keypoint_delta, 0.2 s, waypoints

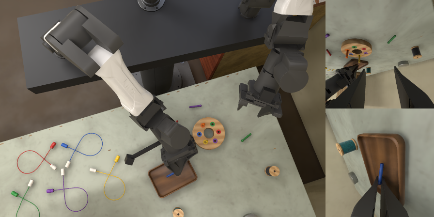R 47 867 -5, 49 64 -59, -8 71 70, 6. L 246 772 164, -23 72 -66, 94 0 -34, 56. Camera 1686, 1 98 21, 100 -1 0

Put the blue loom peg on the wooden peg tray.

R500500500500503503501497496 L500501501500498500500498499
